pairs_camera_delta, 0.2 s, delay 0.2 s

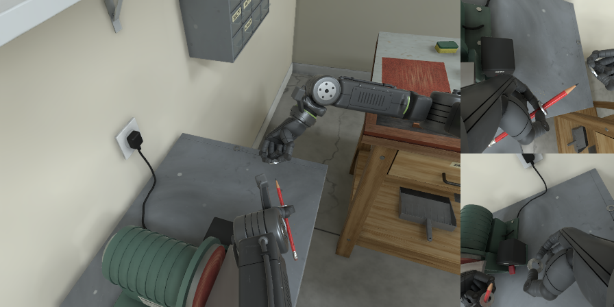R 103 25 717, -17 94 -30, -69 10 71, 10, tips 15 23 91, 15 54 92, 6 37 55, -8 36 48, -18 34 44. L 116 121 647, 75 -12 65, 59 -34 -73, 0, tips 16 -29 90, 16 -45 92, 5 -38 54, -9 -35 49, -18 -35 44. Camera 719, -8 -69 -72

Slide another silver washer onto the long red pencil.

R: position x=+6 y=+10 z=-51 rotation rx=-9.9 ry=+0.1 rz=-1.1 grip=-10 thumb thumb_x=+0 thumb_y=+3 thumb_z=-2 index index_x=+1 index_y=-5 index_z=-2 middle middle_x=+0 middle_y=+0 middle_z=+0 ring ring_x=+0 ring_y=+0 ring_z=+0 little little_x=+0 little_y=+0 little_z=+0 | L: rotation rx=-0.1 ry=+0.0 rz=+0.0 grip=+1 thumb thumb_x=+1 thumb_y=-3 thumb_z=-1 index index_x=+1 index_y=+4 index_z=-2 middle middle_x=+0 middle_y=+0 middle_z=+0 ring ring_x=+0 ring_y=+0 ring_z=+0 little little_x=+1 little_y=+0 little_z=+0
